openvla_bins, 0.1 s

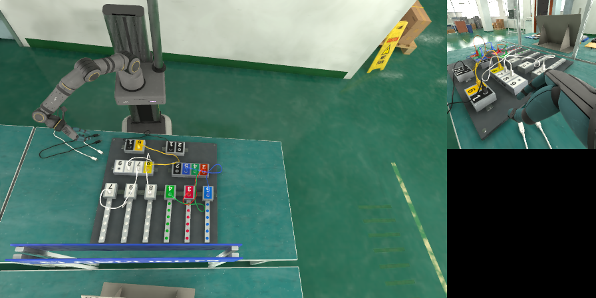R -706 -71 1315, 55 6 84, 45 82 -35, 11, tips 12 23 105, 13 57 105, 6 37 62. Base. Camera 1366, 15 -46 -88

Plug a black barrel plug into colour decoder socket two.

128 128 128 128 128 128 36 128 128 128 128 128 128 128 128 128 126 121 128
